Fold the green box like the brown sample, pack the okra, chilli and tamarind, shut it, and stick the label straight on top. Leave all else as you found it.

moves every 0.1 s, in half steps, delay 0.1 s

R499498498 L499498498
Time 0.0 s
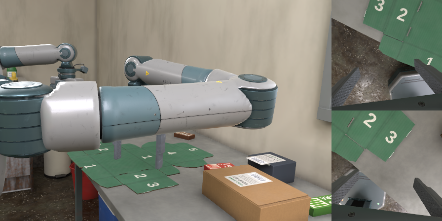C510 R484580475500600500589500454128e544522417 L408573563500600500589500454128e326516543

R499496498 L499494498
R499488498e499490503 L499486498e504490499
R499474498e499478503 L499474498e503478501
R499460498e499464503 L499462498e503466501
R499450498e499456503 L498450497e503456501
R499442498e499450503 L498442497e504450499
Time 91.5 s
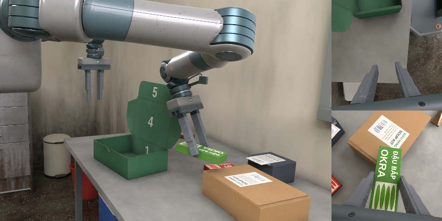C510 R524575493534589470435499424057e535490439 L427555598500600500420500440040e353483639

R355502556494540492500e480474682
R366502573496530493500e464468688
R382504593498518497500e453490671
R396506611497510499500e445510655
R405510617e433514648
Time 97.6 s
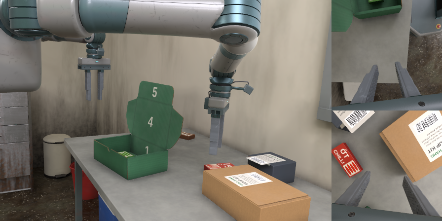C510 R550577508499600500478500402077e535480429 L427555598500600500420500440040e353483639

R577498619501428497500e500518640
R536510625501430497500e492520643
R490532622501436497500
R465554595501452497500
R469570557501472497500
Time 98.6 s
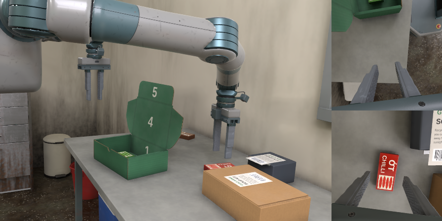C510 R556590537500600500533500405077e532491460 L427555598500600500420500440040e353483639

hold
hold
R499518496500500500497
R498540494500498500500
R498560494
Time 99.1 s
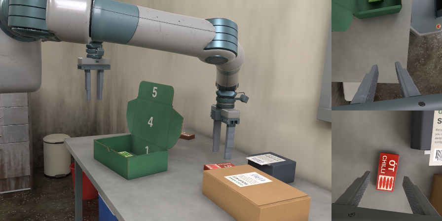C510 R556594536500600500533500406077e531493461 L427555598500600500420500440040e353483639

R498562497
R499552498
R499536498502500499497
R499518498
R499506498500500500497
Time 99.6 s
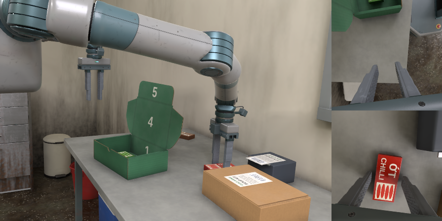C510 R556605536500600500533500406071e530500463 L427555598500600500420500440040e353483639

hold
R499498498500500500497
hold
R498498497500500500497
hold
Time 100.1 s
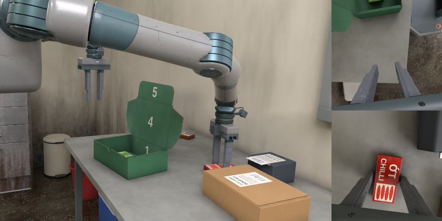C510 R556605536500600500534500406062e530500463 L427555598500600500420500440040e353483639

R498498497500500500497
R499498498
R499498498502500499497
hold
R499498498500500500497
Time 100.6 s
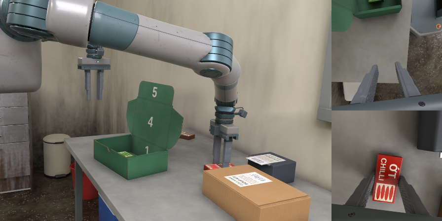C510 R556605536500600500534500406056e530500463 L427555598500600500420500440040e353483639

hold
R499498498500500500497
hold
hold
hold
R499464498
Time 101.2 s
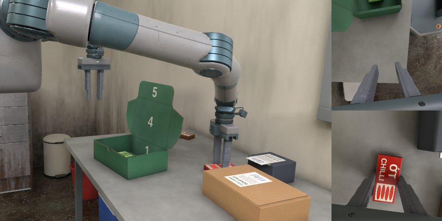C510 R556605536500600500534500406051e530500463 L427555598500600500420500440040e353483639

R498426497
R497386495500502500500
R492372484500508500500e516424470
R476384453500524500500e518426440
R459414417500542500500e517436407
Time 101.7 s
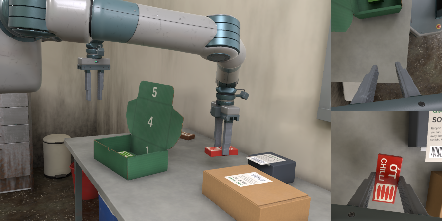C510 R554583533501600500528500404051e533486455 L427555598500600500420500440040e353483639

R443452386499558503500e513456383
R436480372499568503500
R428496368499574503500
R419500376498576501500
R400500398498578501500
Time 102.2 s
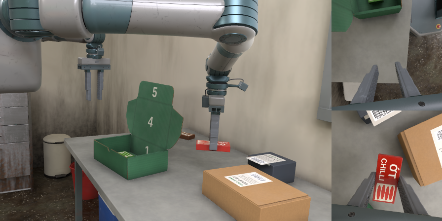C510 R540577506501600501476501403051e534479426 L427555598500600500420500440040e353483639

R380500429499578503500e492504441
R363502464499576503500e498506482
R356502493499570503500e504508524
R359504527498558501500
R370504558498542501500
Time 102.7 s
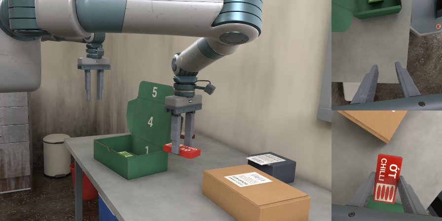C510 R510577499501600500428501431051e534480423 L427555598500600500420500440040e353483639

R386506588499524503500
R400506606e497524654
R408506614501504502500e488520658
R410506618e478518657
R412506617e467520652
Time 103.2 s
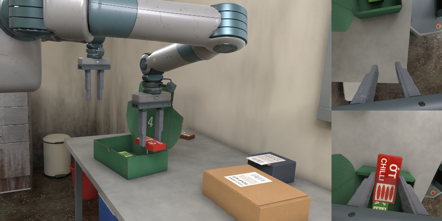C510 R487579523500600500420500440051e533485456 L427555598500600500420500440040e353483639

R415508614e459524643
R427504599e459516619
R443502577e464516589
R466500542e477508552
R486500514e492506517
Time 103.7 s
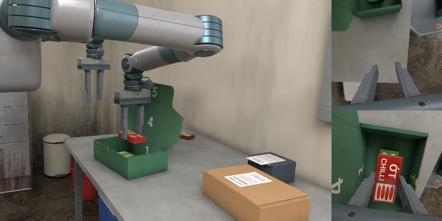C510 R472580544500600499420500439051e525489482 L427555598500600500420500440040e353483639

hold
hold
hold
R497522499
R497548499
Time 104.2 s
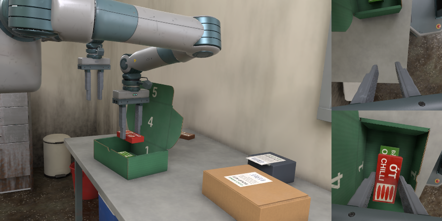C510 R472581544500600500420500439051e525489482 L427555598500600500420500440040e353483639

R497574499
R499578498
R501564497
R499542496
R501522497
